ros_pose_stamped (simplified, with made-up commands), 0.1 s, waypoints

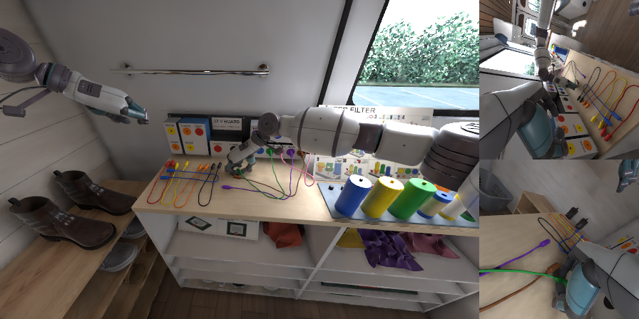R 801 0 -1, 17 3 -99, -17 99 1, 1, tips 24 43 132, 27 74 134, 8 54 86. L 755 335 254, 65 -6 -76, 9 100 0, 14, tips 24 -34 133, 26 -83 135, 8 -54 93. Base. Head 0 35. Camera 262 0 455, 81 0 -58, 0 -100 0
right_pose: {position: {x: 0.8009, y: -0.0003, z: -0.0010}, orientation: {x: -0.083, y: 0.993, z: 0.010, w: 0.086}}
right_gripper: {position: 0.0010}
right_thumb: {thumb_x: 0.0241, thumb_y: 0.0427, thumb_z: 0.1323}
right_index: {index_x: 0.0269, index_y: 0.0743, index_z: 0.1335}
right_middle: {middle_x: 0.0084, middle_y: 0.0539, middle_z: 0.0860}
left_pose: {position: {x: 0.7555, y: 0.3351, z: 0.2542}, orientation: {x: 0.040, y: 0.938, z: -0.017, w: 0.345}}
left_gripper: {position: 0.0141}
left_thumb: {thumb_x: 0.0242, thumb_y: -0.0340, thumb_z: 0.1334}
left_index: {index_x: 0.0256, index_y: -0.0827, index_z: 0.1354}
left_middle: {middle_x: 0.0081, middle_y: -0.0543, middle_z: 0.0931}
base: {forward: 0.0000, left: 0.0000, turn_left: 0.000}
head: {pan: -0.002, tilt: 0.619}

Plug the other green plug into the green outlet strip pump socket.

right_pose: {position: {x: 0.8010, y: -0.0024, z: -0.0049}, orientation: {x: -0.083, y: 0.993, z: 0.010, w: 0.087}}
right_gripper: {position: 0.0006}
right_thumb: {thumb_x: 0.0242, thumb_y: 0.0459, thumb_z: 0.1314}
right_index: {index_x: 0.0268, index_y: 0.0717, index_z: 0.1330}
right_middle: {middle_x: 0.0084, middle_y: 0.0540, middle_z: 0.0808}
left_pose: {position: {x: 0.7557, y: 0.3339, z: 0.2531}, orientation: {x: 0.035, y: 0.938, z: -0.016, w: 0.346}}
left_gripper: {position: 0.0151}
left_thumb: {thumb_x: 0.0240, thumb_y: -0.0339, thumb_z: 0.1334}
left_index: {index_x: 0.0257, index_y: -0.0828, index_z: 0.1352}
left_middle: {middle_x: 0.0080, middle_y: -0.0548, middle_z: 0.0926}
base: {forward: 0.0002, left: 0.0000, turn_left: 0.000}
head: {pan: 0.005, tilt: 0.623}
